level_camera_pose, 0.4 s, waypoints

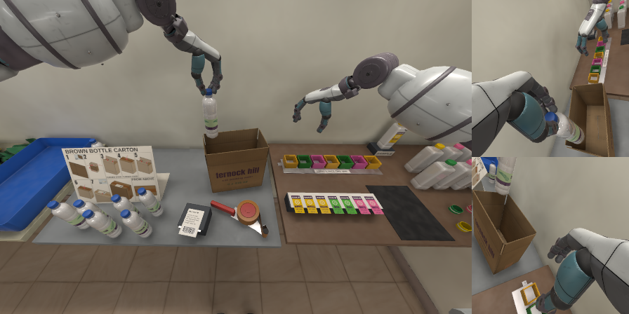R 302 370 558, 1 100 1, -63 0 77, 85, tips 21 5 153, 34 110 155, 9 111 155. L -98 230 560, -5 100 1, -70 -3 -71, 18, tips 21 -39 153, 34 -75 155, 9 -79 154. Base. Head 0 46. Camera 1531, 0 72 70, 100 0 0
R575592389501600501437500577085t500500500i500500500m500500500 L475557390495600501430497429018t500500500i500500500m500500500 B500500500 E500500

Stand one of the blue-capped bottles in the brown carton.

Rt499500500 L477557392495600502430498429003t503472490i497515495m499514494 E501500
